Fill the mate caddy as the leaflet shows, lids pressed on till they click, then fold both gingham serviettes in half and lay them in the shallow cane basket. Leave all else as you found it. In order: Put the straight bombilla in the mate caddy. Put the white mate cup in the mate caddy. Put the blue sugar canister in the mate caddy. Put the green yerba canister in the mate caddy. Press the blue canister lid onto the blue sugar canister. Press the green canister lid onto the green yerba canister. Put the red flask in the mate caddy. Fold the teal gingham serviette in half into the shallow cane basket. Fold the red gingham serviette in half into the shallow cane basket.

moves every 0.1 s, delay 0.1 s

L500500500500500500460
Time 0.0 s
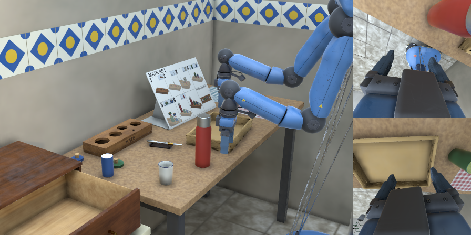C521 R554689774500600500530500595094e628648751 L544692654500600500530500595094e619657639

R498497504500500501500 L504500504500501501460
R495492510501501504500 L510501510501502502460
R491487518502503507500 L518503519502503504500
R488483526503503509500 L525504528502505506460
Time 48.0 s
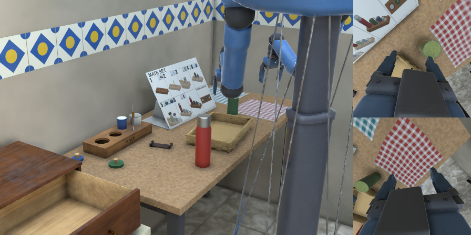C521 R623680843495599517596500527094e644647759 L562688812499597525600500501081e557649721

L525502512501509500500
L512501506501505500500
hold
L500500499
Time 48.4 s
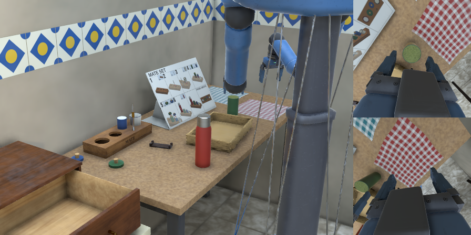C521 R623680843495599516596500528094e644647759 L572689817503597526599500488081e559647724

hold
L500501500
L500506501
L500513502
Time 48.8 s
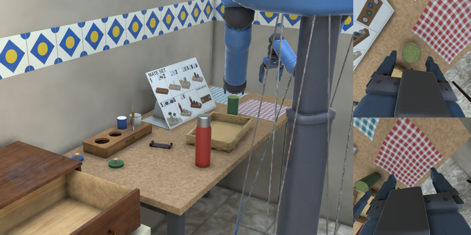C521 R623680843495599517596500528094e644647759 L572689817503597526599500488081e559647724

L500521503
L499526503
L499524503
L500518503
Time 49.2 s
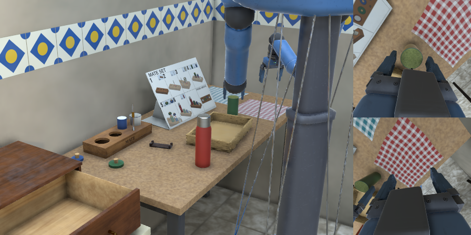C521 R623680843495599517596500528094e644647759 L572698818503597525599500489081e559647724

L500509502
L500502500
hold
hold
L500500500500500500460
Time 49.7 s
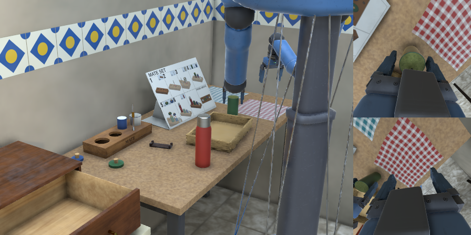C521 R623680843495599517596500528094e644647759 L571703819503597526599500489081e559647724

L500500500500500500460
L501499500500500500460
hold
L500500499500500500460
L500500499500500500490
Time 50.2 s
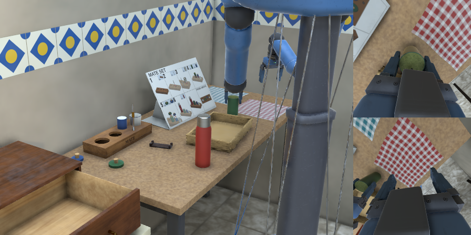C521 R623680843495599516596500528094e644647759 L572703819503597526599500489060e559647724

L500500500500500500490
L500500500500500500490
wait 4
L500492500
L500483500
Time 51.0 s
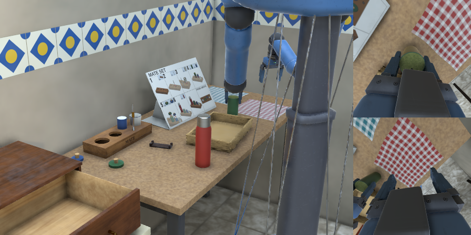C521 R623680843495599517596500528094e644647759 L572703819503597526599500489060e559647724

L500472500
L500464500
L500460500
L500462500
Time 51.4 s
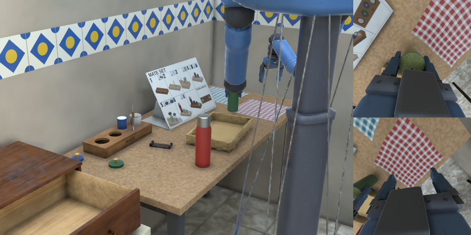C521 R623680843495599516596500528094e644647759 L572692819503597526599500489060e559647725

L500470500
L500480500
L500490500
hold
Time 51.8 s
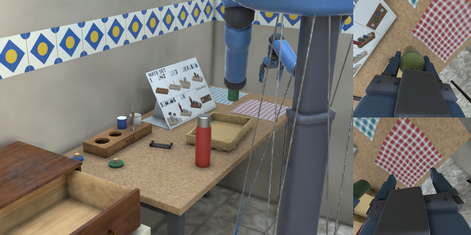C521 R623680843495599516596500528094e644647759 L572678819503597526599500489060e560645728

hold
B500501501
B499505508
B497512522
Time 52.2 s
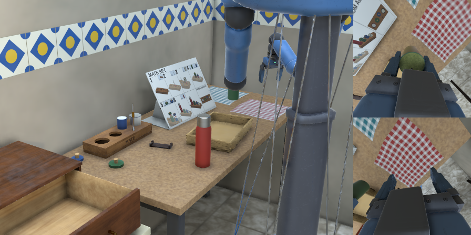C521 R622680843495599516596500528094e644647759 L571678819503597526599500489060e559645728

B495521537
B494528550
B492534560
B491537566
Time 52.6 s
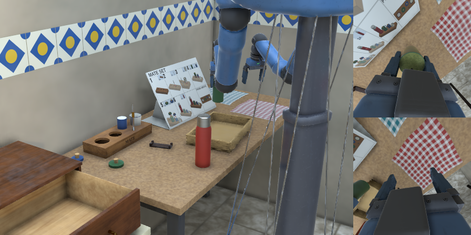C521 R593681838493599515592500540094e628647757 L545678807499597526600500502060e547645718

B490538568
B490537567
B491534563
B492530554
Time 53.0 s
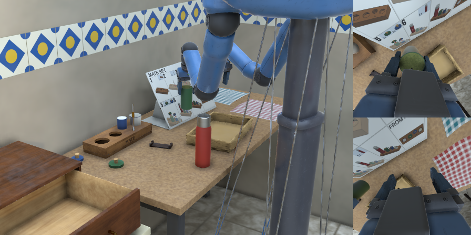C521 R545680819490599514581500558094e597647749 L505678780495597525597500523060e526645693

B494523543
B496516529
B499507514
hold
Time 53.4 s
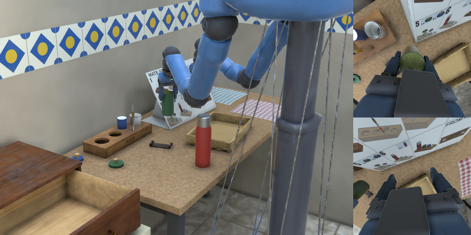C521 R521680804489599513574499567094e578647740 L485678760492596525594499534060e516645675

hold
hold
hold
hold
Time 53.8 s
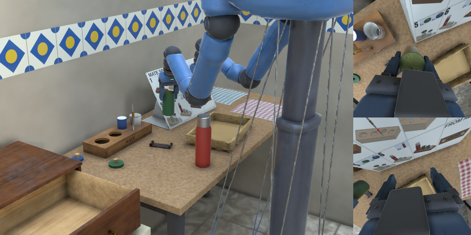C521 R522681807488599512574500567094e578647740 L487678762491597524594500534060e516645675

hold
hold
hold
hold
